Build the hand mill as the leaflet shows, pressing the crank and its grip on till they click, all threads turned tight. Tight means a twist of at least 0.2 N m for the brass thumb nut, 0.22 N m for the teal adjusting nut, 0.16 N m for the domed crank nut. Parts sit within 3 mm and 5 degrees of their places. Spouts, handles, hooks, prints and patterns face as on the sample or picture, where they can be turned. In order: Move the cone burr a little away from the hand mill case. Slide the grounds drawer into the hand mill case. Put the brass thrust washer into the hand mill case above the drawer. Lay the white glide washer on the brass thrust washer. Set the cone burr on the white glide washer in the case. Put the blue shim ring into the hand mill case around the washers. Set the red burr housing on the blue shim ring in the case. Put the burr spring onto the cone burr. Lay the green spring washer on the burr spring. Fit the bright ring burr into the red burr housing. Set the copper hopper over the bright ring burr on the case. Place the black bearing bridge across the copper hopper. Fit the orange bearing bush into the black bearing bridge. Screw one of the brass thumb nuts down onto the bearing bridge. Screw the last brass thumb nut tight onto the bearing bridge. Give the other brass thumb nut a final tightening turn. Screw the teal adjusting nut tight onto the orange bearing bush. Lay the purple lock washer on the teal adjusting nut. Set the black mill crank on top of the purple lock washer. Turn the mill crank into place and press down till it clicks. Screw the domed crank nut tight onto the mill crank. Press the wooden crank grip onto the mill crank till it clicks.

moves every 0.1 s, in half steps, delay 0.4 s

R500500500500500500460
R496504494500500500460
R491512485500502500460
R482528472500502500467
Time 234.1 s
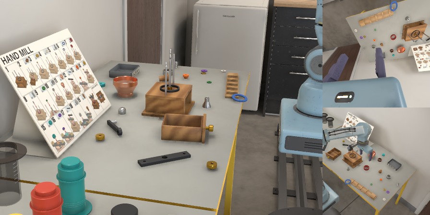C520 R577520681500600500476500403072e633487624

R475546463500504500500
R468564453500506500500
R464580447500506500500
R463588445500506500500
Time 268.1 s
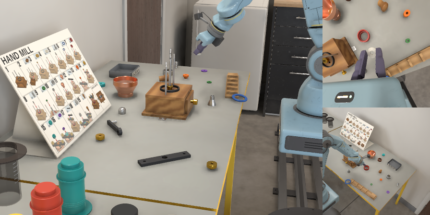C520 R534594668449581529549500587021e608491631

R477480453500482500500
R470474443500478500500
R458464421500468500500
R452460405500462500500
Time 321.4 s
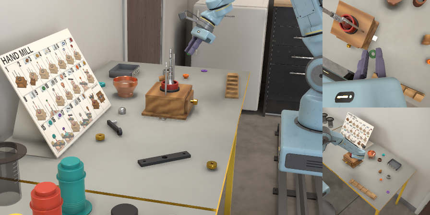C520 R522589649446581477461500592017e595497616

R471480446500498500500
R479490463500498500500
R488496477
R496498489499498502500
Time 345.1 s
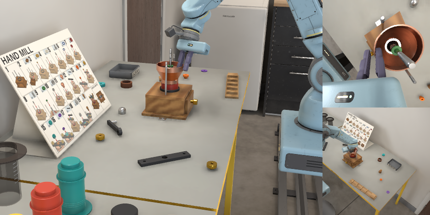C520 R516595611475588460416501555013e585498606

R506456516
R508448506500502500500
R500464465499508502500
R487490420497514503500
R479512393497518503500
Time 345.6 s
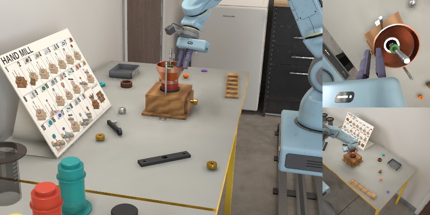C520 R516593613475588460417501555015e586498606

R478524390497518503500
R480532391497518503500
R479536393497518503500
R479538395498518504500
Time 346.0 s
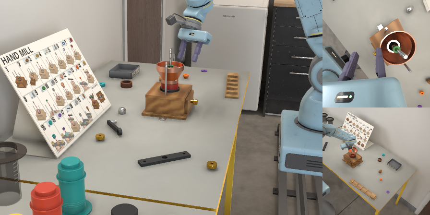C520 R516586605472587460420501560043e592495601

R478540396498518504500
R479542395498518505500
R480542397498518505500e457520479
R485536419498514504500e461520489
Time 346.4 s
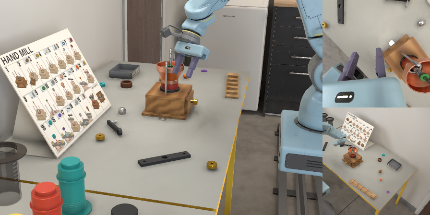C520 R511592581465586463429501570043e590495594

R488528442497510501500
R487526451497510501500
R488528449499510502500
R487534444499510502500
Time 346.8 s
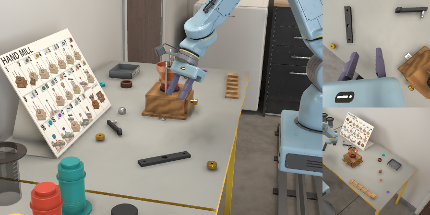C520 R507601559457584467439500579043e582498588

R486538437498512504500
R484542432498512505500
R487546435498512504500
R489548445498512504500
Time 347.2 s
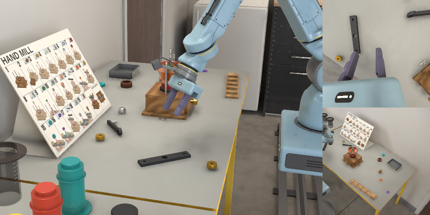C520 R504608546454583470446500584043e573503588

R493538462499508502500
R496524479499504502500
R500510491
hold
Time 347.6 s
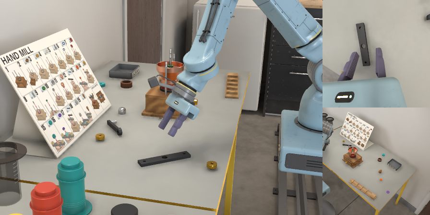C520 R501617533449582473454500589043e559514591

R500500500500500500500
hold
hold
R502510496
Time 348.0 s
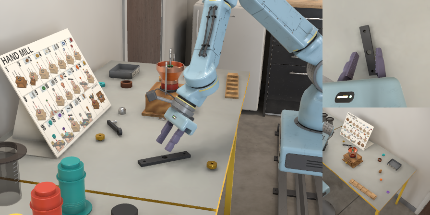C520 R500623527447581475457500591043e553520588

R501520492
R503528488
R504530486500502500500
R506528487
R503520493500500500460
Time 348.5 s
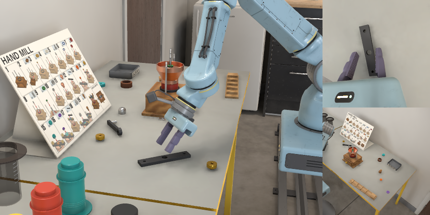C520 R500624526447581475457500591043e553521587

R501510498500500500460
R500504500500500500460
hold
hold
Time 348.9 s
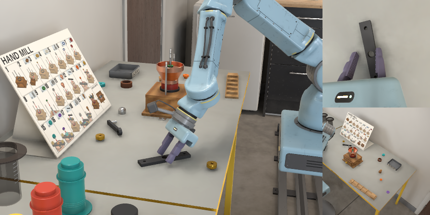C520 R501630524447581475458500591043e548526586

hold
R500498500
R499486502500502500500
R499472508500506500500
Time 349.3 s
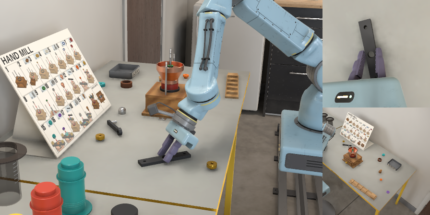C520 R501631524447581475458500591025e548527585

R500462530500520500500
R497456556500536500500
R496448575502548501500
R495442585502556501500e547452512
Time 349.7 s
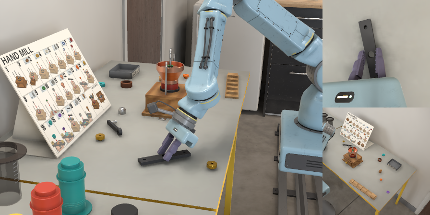C520 R501629524446581476459500591025e548526585

R498440589500560500500
R497440592500562500500
R497438591502562501500
R499438591502562501500
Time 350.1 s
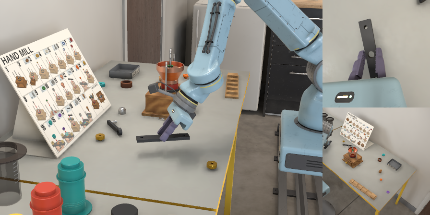C520 R500619537442581492487500599025e556517587

R501440592500562500500
R500440590500562500500
R500440590501562498500
R502440590501562498500e519488517
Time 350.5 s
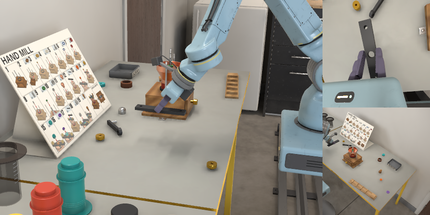C520 R500606557444581519532500595025e566508589

R503442593502562501500
R504444591502562501500
R504444591500562500500
R503446593500560500500
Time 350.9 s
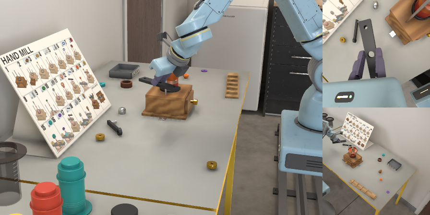C520 R500593576459581542571500570025e574503591

R503454593502560501500
R504462589503558499500
R508476582501552498500
R507492569500544500500
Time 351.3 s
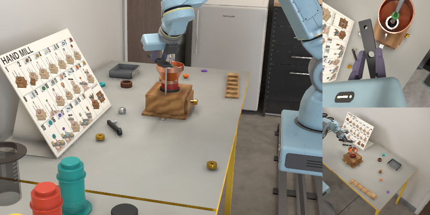C520 R501580597482581555595500530025e577501595

R505504548502532501500
R503508528502520501500
R501504512
R500502504500502500500
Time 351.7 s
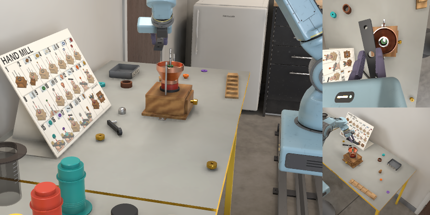C520 R502574615506581558599500489025e574503598

hold
hold
hold
hold
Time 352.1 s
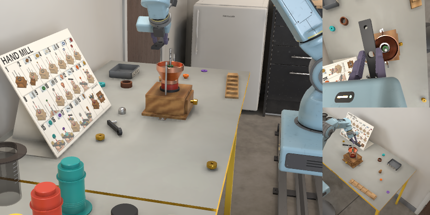C520 R503575620514581557597500477025e571505600

hold
R510500498
R522500494
R531500494499500502500e525486507
R531504494
R528512495
R520522494
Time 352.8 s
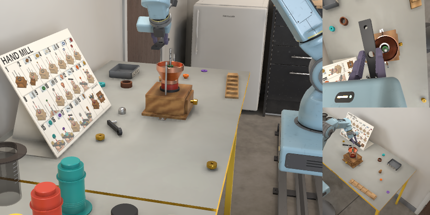C520 R504575620514581557597500477025e572505600

R510532498
R503538499
R500532500499500502500
R500526500
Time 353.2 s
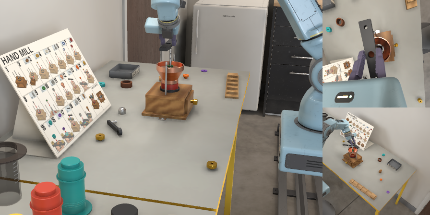C520 R510576619513581557597501477025e577502601

R500520500
R498518499
hold
hold
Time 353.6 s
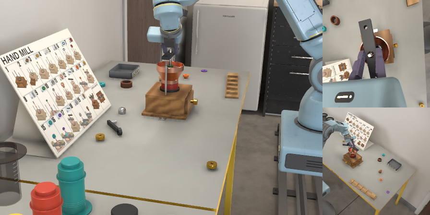C520 R511583619513581557597501477025e575503602

hold
R500510500
R500518500
R500520500
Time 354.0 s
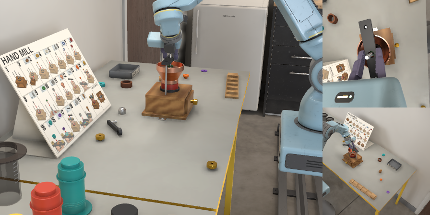C520 R511587619512581557597502476025e574504602

R500516500
R500510500
hold
hold
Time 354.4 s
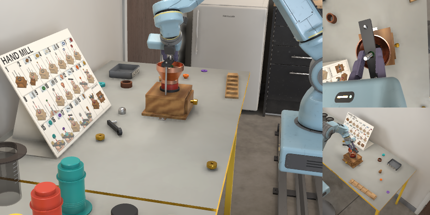C520 R511589619512581557597501477025e573505602

R500500500
R500500500500500500510
hold
hold
R498498499
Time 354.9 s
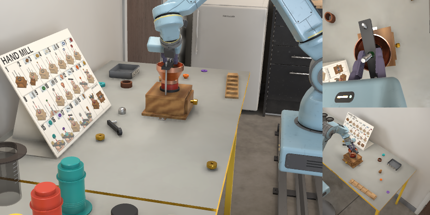C520 R511591619512581557597502477025e572505603

R499496497
R501490492
R504478486
R501460478
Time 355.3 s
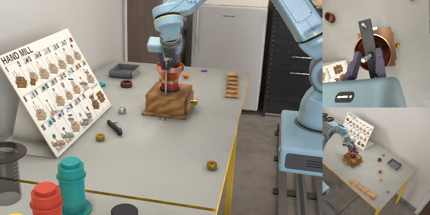C520 R511591619512581557597502477035e572505603

R496444474500500500506
R497428486500502500500
R502420510499506497500
R512448553499508497500
